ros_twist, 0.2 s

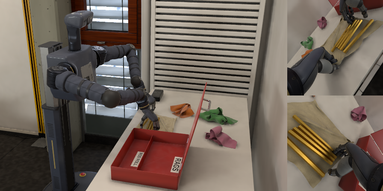R 480 26 828, -23 -15 -96, 95 19 -26, 60, tips 15 9 125, 21 84 125, 4 84 125, -12 85 122, -27 87 110. L 405 248 822, 3 -1 -100, -95 32 -3, 0, tips 15 -40 125, 21 -51 126, 4 -49 125, -13 -47 121, -27 -49 109. Base. Camera 1031 -1624 1747, -31 87 -38, 94 33 0

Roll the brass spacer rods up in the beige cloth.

right_twist: {linear: {x: 0.009, y: -0.074, z: 0.003}, angular: {x: 0.00, y: 0.00, z: 0.00}}
right_gripper: {position: 0.060}
right_thumb: {thumb_x: 0.000, thumb_y: 0.000, thumb_z: 0.000}
right_index: {index_x: 0.000, index_y: 0.000, index_z: 0.000}
right_middle: {middle_x: 0.000, middle_y: 0.000, middle_z: 0.000}
right_ring: {ring_x: 0.000, ring_y: 0.000, ring_z: 0.000}
right_little: {little_x: 0.000, little_y: 0.000, little_z: 0.000}
left_twist: {linear: {x: 0.000, y: 0.000, z: 0.000}, angular: {x: 0.00, y: 0.00, z: 0.00}}
left_gripper: {position: 0.000}
left_thumb: {thumb_x: 0.000, thumb_y: 0.000, thumb_z: 0.000}
left_index: {index_x: 0.000, index_y: 0.000, index_z: 0.000}
left_middle: {middle_x: 0.000, middle_y: 0.000, middle_z: 0.000}
left_ring: {ring_x: 0.000, ring_y: 0.000, ring_z: 0.000}
left_little: {little_x: 0.000, little_y: 0.000, little_z: 0.000}
cmd_vel: {linear: {x: 0.000, y: 0.000}, angular: {z: 0.00}}
